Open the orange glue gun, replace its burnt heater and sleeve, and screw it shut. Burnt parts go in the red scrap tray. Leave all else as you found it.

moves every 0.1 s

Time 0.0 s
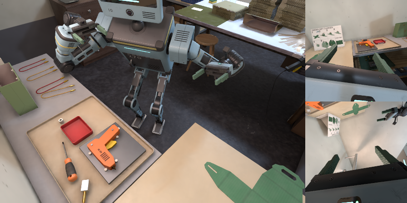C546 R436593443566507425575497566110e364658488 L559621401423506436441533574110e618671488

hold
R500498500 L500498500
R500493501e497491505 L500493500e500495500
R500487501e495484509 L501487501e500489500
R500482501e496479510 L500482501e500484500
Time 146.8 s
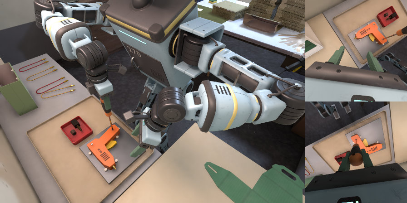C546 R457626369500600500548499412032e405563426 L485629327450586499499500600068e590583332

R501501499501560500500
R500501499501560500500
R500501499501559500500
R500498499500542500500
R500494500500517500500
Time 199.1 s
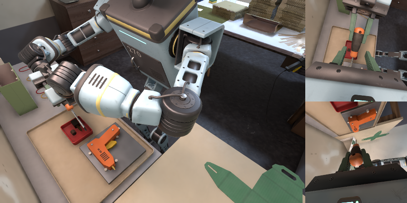C546 R415622375560550438572500570032e380622481 L419619369458580544572500569056e516583322

L488520511
L492514508
L496508505
L498504502
hold
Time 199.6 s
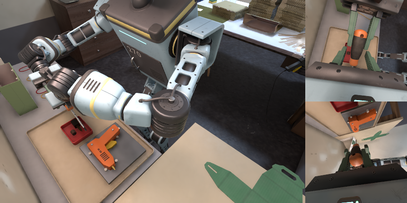C546 R415622375560550438572500570032e380622481 L415626373458580544573500569056e511586324

L500500500
L500500500499500500460
L500500500499500500460
L500500500500500500460
L501500500500500500466
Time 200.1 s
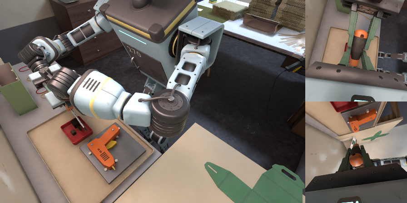C546 R415622375561550438572500570032e380622481 L415626373458580543573500569031e511586324

hold
L500500500
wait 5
R500500500500500500524
hold
hold
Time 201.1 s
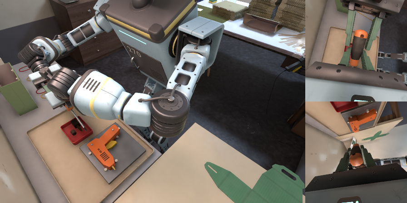C546 R415622375561550438572500570049e380622481 L415626373458580543573500569031e511586324

hold
hold
hold
R494495506
R484487517
R477481526
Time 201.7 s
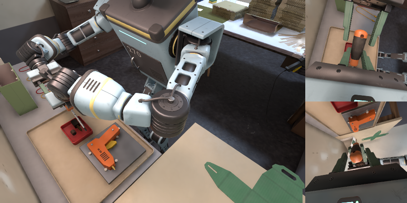C546 R411619378560550438572500570056e379621483 L415626372458580543573500569031e511586324

R476480530
R476482534 L499504495500492499500
R478485538 L498512485498476497500
R480486542 L498517478497465495500e505484498
R482487544 L498518477498461495500e501484500
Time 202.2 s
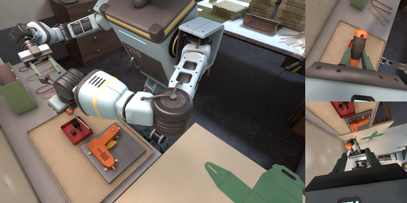C546 R399610397560550438572500570056e376614501 L414630367451583528549499587031e513583323

R482488545 L499518477498461494500
R481488546 L500519477499461494500
R485491535 L500519476500460494500
R493496516 L501518476501460494500
L502518477501461494500e480501509
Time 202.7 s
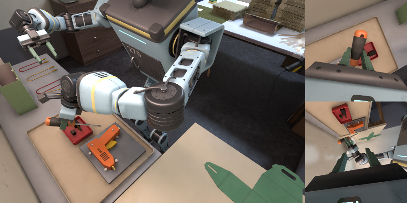C546 R391605416560550438571500570056e379608518 L414641354455589491478499597031e508581325

L502520477502461494500e480502510
R501500500499500500500 L503519478503460495500e481506510
L503518480504461496500e482509510
L504520481505461496500
L503518481505461496500
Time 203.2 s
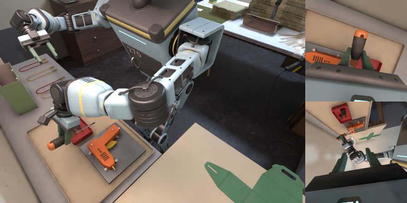C546 R391605416561550438571500570056e379608518 L416651343479593471418499557031e498585330

L503519481506461497500
L503518482506462498500
L503519483506462499500
L502519484506461500500
L502519483506461501500
